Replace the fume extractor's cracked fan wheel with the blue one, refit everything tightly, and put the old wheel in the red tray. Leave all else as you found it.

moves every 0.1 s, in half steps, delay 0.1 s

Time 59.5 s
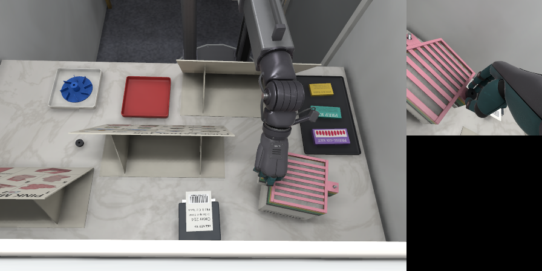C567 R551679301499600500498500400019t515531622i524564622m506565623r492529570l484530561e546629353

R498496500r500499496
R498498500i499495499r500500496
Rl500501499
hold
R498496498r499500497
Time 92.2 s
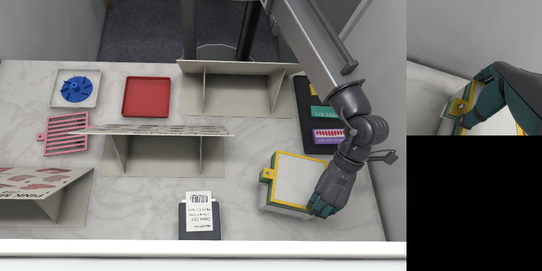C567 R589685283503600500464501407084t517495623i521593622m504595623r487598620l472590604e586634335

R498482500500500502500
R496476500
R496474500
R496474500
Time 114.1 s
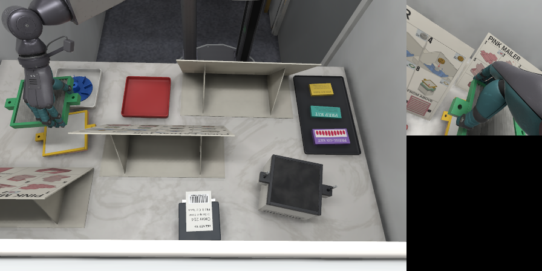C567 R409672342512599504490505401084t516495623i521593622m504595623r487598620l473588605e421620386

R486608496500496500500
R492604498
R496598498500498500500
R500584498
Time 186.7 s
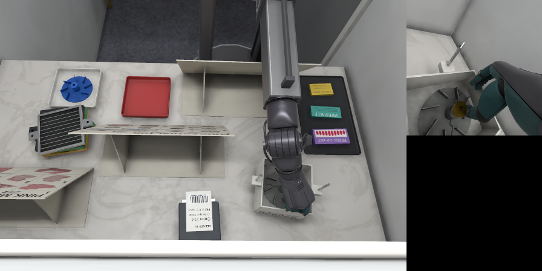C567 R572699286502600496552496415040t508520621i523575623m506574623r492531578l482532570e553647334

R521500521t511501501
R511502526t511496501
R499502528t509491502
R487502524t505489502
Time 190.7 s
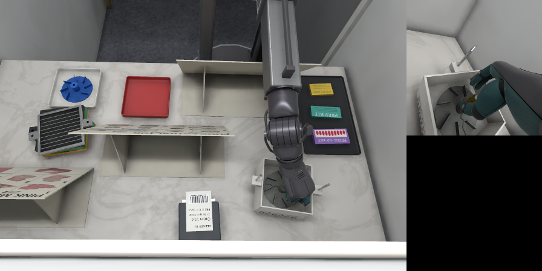C567 R572698293502600496552496415042t524518622i523575623m506575623r492531578l482532570e554647341

R481500481t492499500
R491500476t493503499
R501500474t494506499
R511500478t497507499
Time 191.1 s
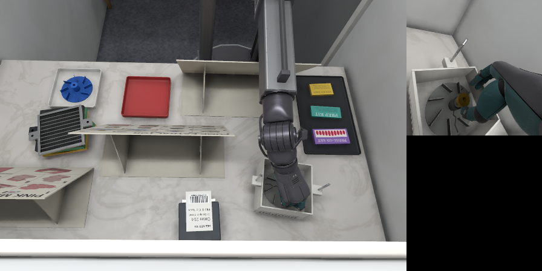C567 R569698289502600496552496415048t514512623i523575623m506575623r492531578l482532570e551647338

R518500485t500508499
R522500493t502508499
R524500501t504506500
R524500511t506505500
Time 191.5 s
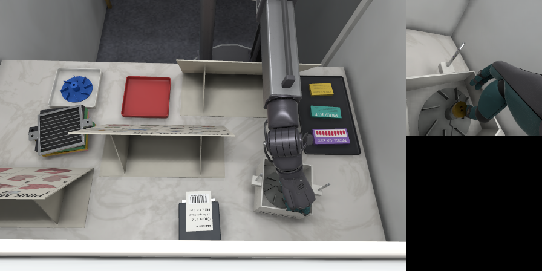C567 R572698286502600496552496415041t508519621i523575623m506575623r492531578l482532570e553647335

R519500519t509503500
R509500526t510498501
R499502528t509493502
R489504524t506489503
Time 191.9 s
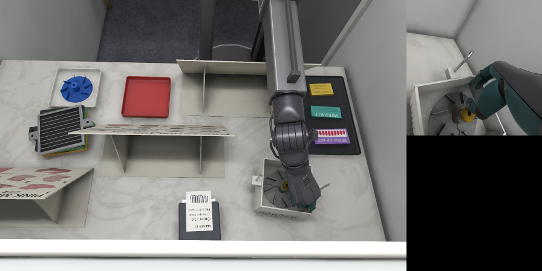C567 R575698290502600496552496415030t516531620i523575623m506575623r492531578l482532570e557646337

R481504519t502487503
R484504511t498486503
R490502504t495488502
Rt494493500
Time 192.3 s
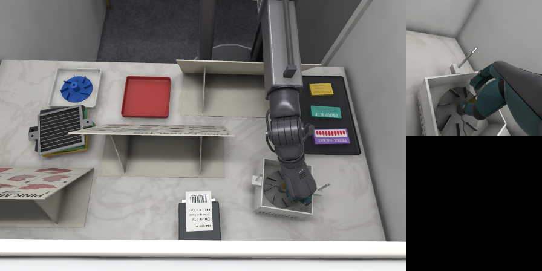C567 R573698293502600496552496415042t521518623i523575623m506575623r492531578l482532570e555647341

Rt494497500
R498500500t494500499
R488500498t495502499
R480500497t495504499
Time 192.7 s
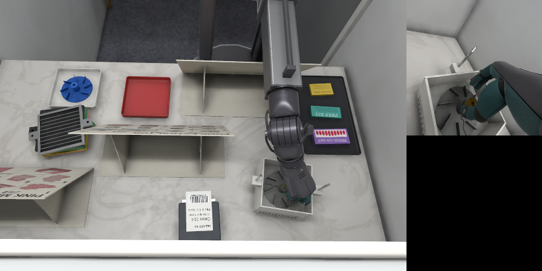C567 R573698293502600496552496415047t517513623i523575623m506575623r492531578l482532570e555647341

R484500498t496506499
Rt498506499
Rt499506499
Rt500507499
R498500496t500508500
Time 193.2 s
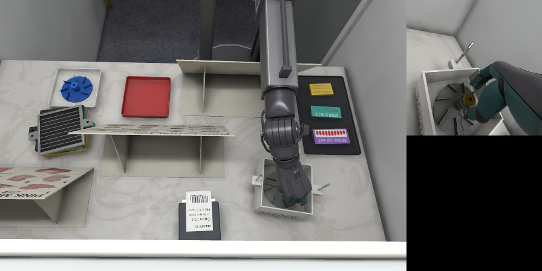C567 R570698293502600496552496415045t513515622i523575623m506575623r492531578l482532570e552647341

R492500488
R487498480t500509499
R493500476t500510499
R501500474t501511498
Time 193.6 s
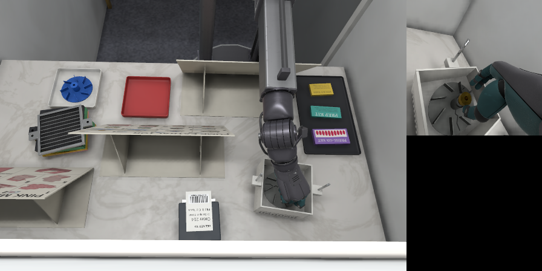C567 R568698290502600496552496415044t513516622i523575623m506575623r492531578l482532570e551647339

R513500476
R519500483t504506499
R524500493t505504500
R524500503t505500500
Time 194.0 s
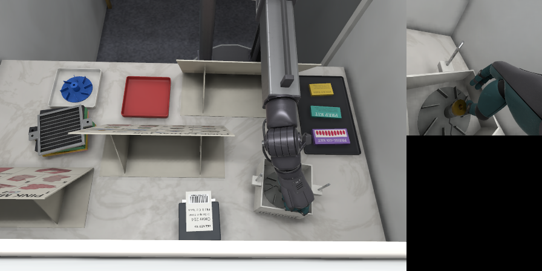C567 R571698286502600497552496415033t512527621i523575623m506575623r492531578l482532570e552647335

R522500513t505497501
R515500518t504494501
R505500522t503492502
R497502524t502490502
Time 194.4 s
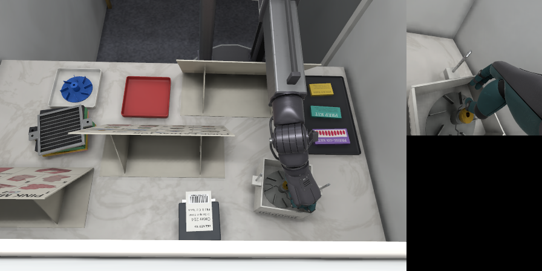C567 R575698288502600496552496415031t516530620i523575623m506575623r492531578l482532570e556646337

R487502522t500488502
R477502517t497489502
R472502509t495488502
R470502501t493490501
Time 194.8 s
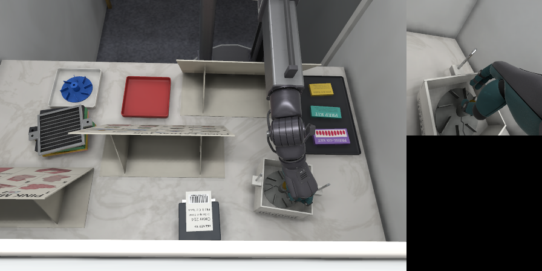C567 R573698293502600496552496415039t521521622i523575623m506575623r492531578l482532570e555646341

R474502507504498502500t492495500
R481504517508506504500t494499500
R490502514506538502500t499504500
R496500506502570502500t501506499
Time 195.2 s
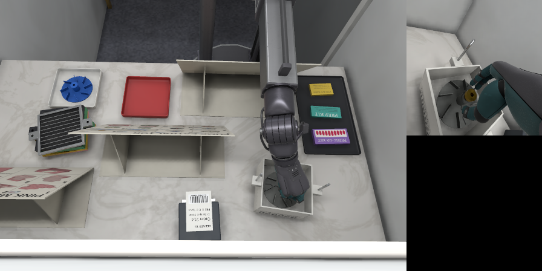C567 R568698295500600500547500412046t513514623i523575623m506575623r492531578l482532570e552646342

R498498500500586502500
R500498498500584500500
R500498498498552500500
R500498498498520502500
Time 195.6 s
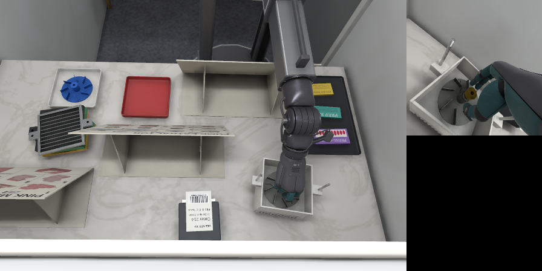C567 R568698296501600501492501400041t515520622i523575623m506575623r492531578l482532570e564646348

hold
hold
Ri500497500m500498500
Rt500504500i500494500m500495500
Rm500495500
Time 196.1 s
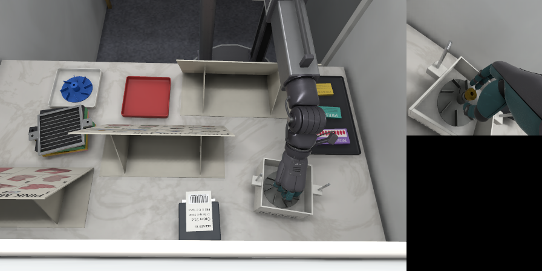C567 R568698295500600500488500401040t515520622i523575623m506575623r492531578l482532570e566646348

Rt500504500i500494500m500495500
Rt500504500i500494500m500495500
Rt500504500i500494500m500495500
Rt500504500i500494499m500495500
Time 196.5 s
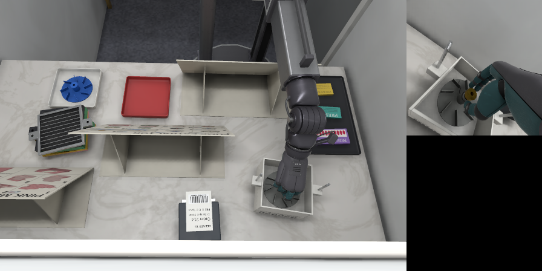C567 R568698295500600500488500401029t515524622i523567623m506569623r492531578l482532570e566646348

Rt500504500i500494499m500495500
Rt500504500i500499500m500495500
Rt500499500i500501500m500495500
Rt501504499i499499500m500498499
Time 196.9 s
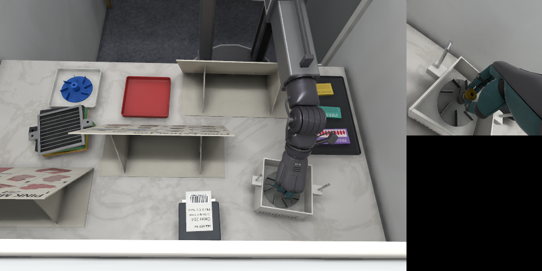C567 R568698295500600500488500401021t515527622i524563623m506564623r492531578l482532570e566646348

Rt501509498i499495499m500496498r500499497l501499498
R500502500500492500500i499496499r500499496l502499496
R500502500502456500500t500510497i500495499m500495498
R498502500502416500500t500510497r500499496l502499496
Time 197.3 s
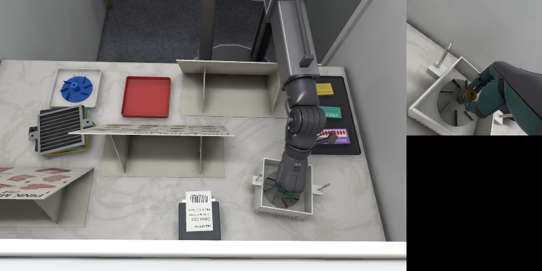C567 R568698295500600500490500400020t515528622i523563623m506563623r492531576l482532568e566646348

R498502500500396498500m500493497r500499496l501499496
R498500500500400498500t501511497i499494499r500499496l501499496
R498498500500436498500t501512496i498493498m499491496r500499496l501499496
R498496500t501513496r500499496l501500497
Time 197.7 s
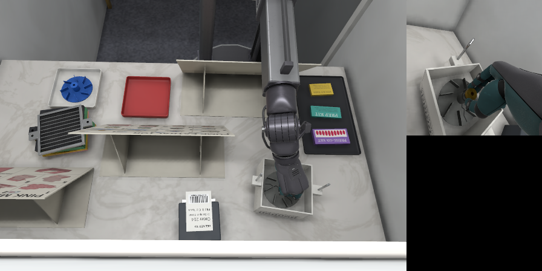C567 R568698296499600500554501416019t515529622i524563623m507564623r492529572l483530563e552646342

R498496500500496498500r500499496l501500497
Rt501511497i499494499m500493498r500499496
Rt500508497i500495499m500494498r500499496l500500498
Rr500500496
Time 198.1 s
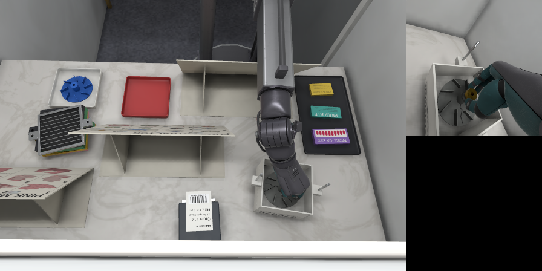C567 R568698296500600500563500422019t515529622i523563623m506563623r492528568l484530559e549645340

R500498500i499495499l500501499
R500490500l500501499
R498484500
R498480500r499501497
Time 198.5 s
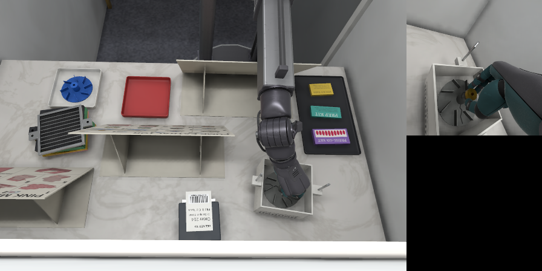C567 R568697295500600500563500422019t515529621i524563623m506563623r492528566l483531557e549645340

R500482500
R500488500
hold
hold
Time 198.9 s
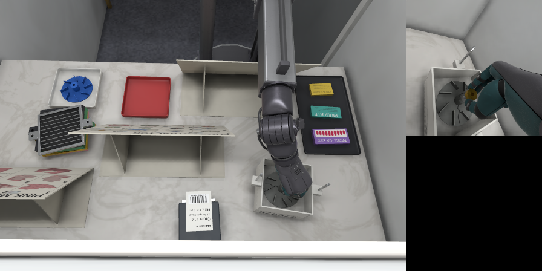C567 R568693296500600500563500422019t515528621i524563623m506563623r492529564l483531556e549642340

hold
R509488518500514500500
R519476539500528500500
R522470549500534500500
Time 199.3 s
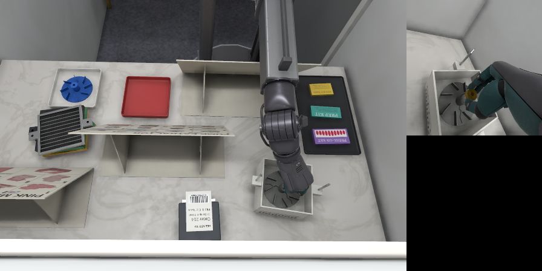C567 R570692298500600500557500418019t515528621i524563623m506563623r492529564l483531556e551641342

R522472549500534500500t501512497i499495499m500493497
R525474547500534500500t501513497i499494499
R523476543500534500500t501514496m500492497
R525478541500532500500i499493498
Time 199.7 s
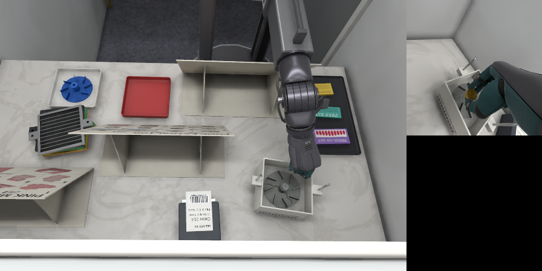C567 R575686309500600500534500406019t515529622i523563623m506563623r492529564l483531556e560636357

R525480539500532500500
R525482537500534500500
R525484533500534500500
R527486529502534500500
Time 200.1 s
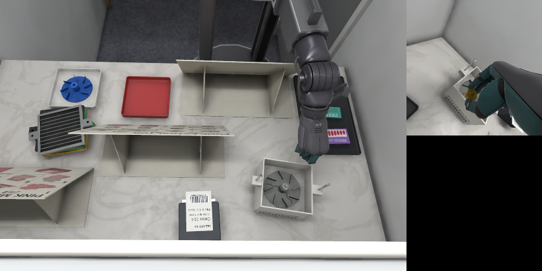C567 R580681317500600499509499400019t515529622i524562623m506563623r492529564l483531556e570632369

R529490527502534500500
R529496523500534500500
R529500519500534500500
R532506513500534500500
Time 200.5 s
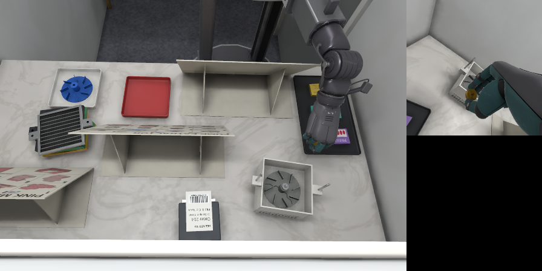C567 R587680323500600499484499401019t515529622i524562623m506563623r492529564l483531556e581630375

R534510507500534500500
R536518499502534500500
R536526493502534500500
R539536481500534500500
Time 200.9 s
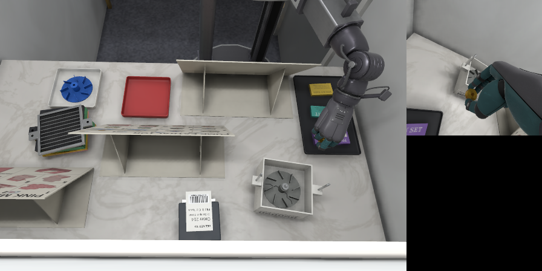C567 R595683324500600500459500409019t515529622i524562623m506563623r492529564l483531556e593632376

R543544471500534500500
R545554467500534500500
R543560465500532500500
R541572465500532500500
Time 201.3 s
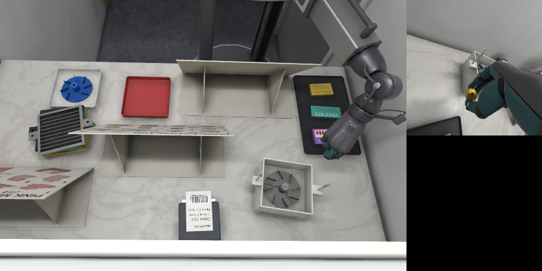C567 R604693319500600500437500422019t515529622i524562623m506563623r492529564l483531556e608640367

R537580469500530500500
R525586479500520500500
R512586490
R502570498500502500500
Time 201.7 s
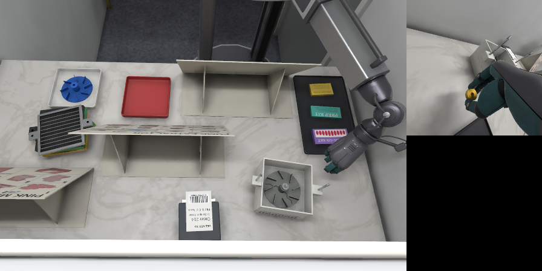C567 R611712313500600500424500435019t515529622i524562623m506563623r492529564l483531556e619655357

R498552500
R498534500
R498520500t500509498i499497500m500495498
R498508498
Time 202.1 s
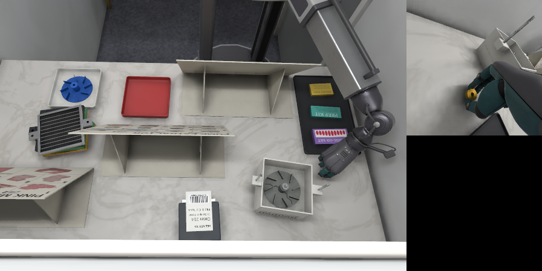C567 R612722313499600500424500436019t515529622i524562623m506563623r492529564l483531556e620666356

hold
Rt500511497i499495499m500493498
Rt500512496i500494499m500493497
Rt500510497i500495499m500494498r500500499
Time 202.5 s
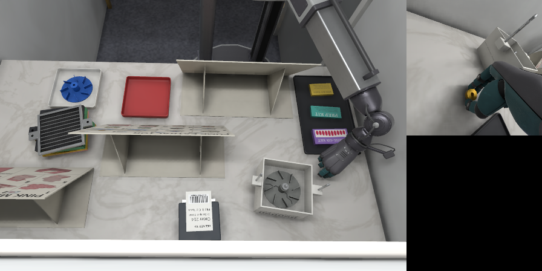C567 R612722313500600500424500436019t514528622i523563623m506563623r492529564l483531556e620667356

Rt500503499i500499500m500498499
R498502500t500499500i499501500m500501500r499500500l499500500
Ri499502500r499500500l499500500
Rt500499500m500501500r500500499l501500500
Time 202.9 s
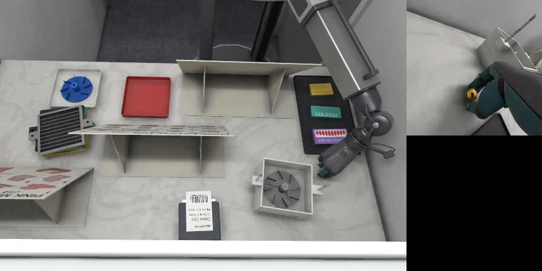C567 R612722313500600500424500436021t514528621i524563623m506564623r492529564l482531556e620667356

Rt500498500i500501500m500501500r501500500l501500500
Rt500496500i500503500m500504500
R498500498t500492501i500509500m500508500r500500503l500500502
R498492500t500492501m500509500l500500508
R496464502500502500500t501492501i500505500r499501509l500499509
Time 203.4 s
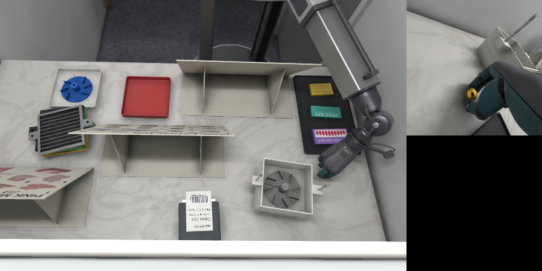C567 R612723313500600500424500436027t514526621i523567623m506567623r492529565l483531556e620667356

R490434504500508500500t501499500m501501500l500501507
R478416507500516498500t500503500i500499500l500501504
R466408511500522498500t500504500r500501503l500501502
R452412510502528500500t500503500m500499500r500501503l500501502
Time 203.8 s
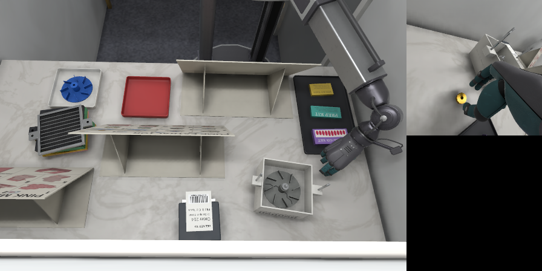C567 R609710314500600500420500440037t515520622i523572623m506573623r491530574l482531565e619656356

R440422502502528502500r500501503l500501502
R425444482500520502500r500501503l500501505
R413466463500510500500
R408488449
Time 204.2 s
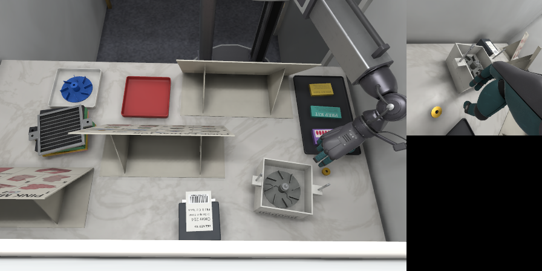C567 R597694314500600500410500456034t515523622i523572623m506572623r491531577l482532567e611642353

R410502443500498500500
R414510441500494502500
R420514443500492502500
R435524454500492500500
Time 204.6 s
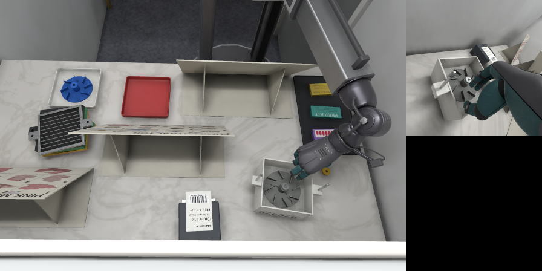C567 R578693303500600500411500455034t515523622i523572623m506572623r492531578l482532570e595641342

R457532471
R478524485
hold
hold
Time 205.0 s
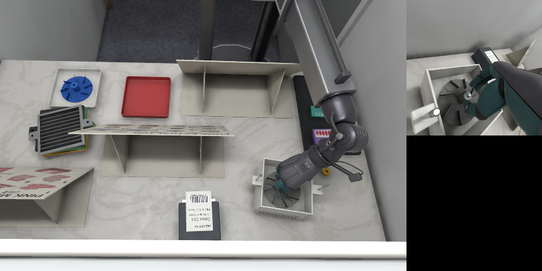C567 R568698295500600501412501452034t515523622i523572623m506572623r492531578l482532570e586646336

hold
R500514500
R500526502498500502500
R498520502
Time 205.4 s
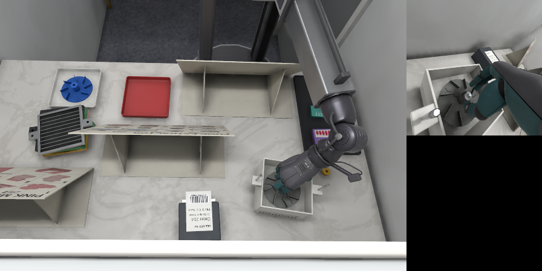C567 R568699296500600500412500452034t515523622i523572623m506572623r492531578l482532570e586647337

R498506500
hold
hold
Rt500502500i501496500m500498500
Rt500505500i501493500m500495500
